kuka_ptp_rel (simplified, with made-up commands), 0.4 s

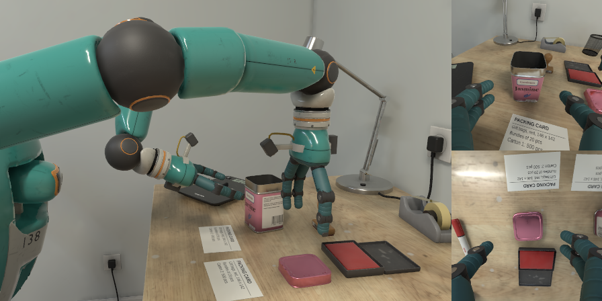R joints 123 42 -98 55 115 -87 -58, 627 -140 998, -1 -1 -100, -7 100 -1, 100, tips 0 -59 145, 12 58 147, -12 58 147. L joints 140 30 -121 125 -132 89 58, 520 61 985, 89 19 -41, 22 -98 1, 98, tips 0 58 145, 12 -57 147, -12 -57 147. Torso joints 434. Camera 397 -701 1234, 15 97 -21, 99 -16 0

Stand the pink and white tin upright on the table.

R: PTP_REL {A1 0.08, A2 0.04, A3 0.01, A4 0.07, A5 -0.01, A6 -0.02, A7 0.05}
L: PTP_REL {A1 2.23, A2 -0.16, A3 0.79, A4 1.87, A5 2.29, A6 0.51, A7 0.78}
L: GRIP(98.7)
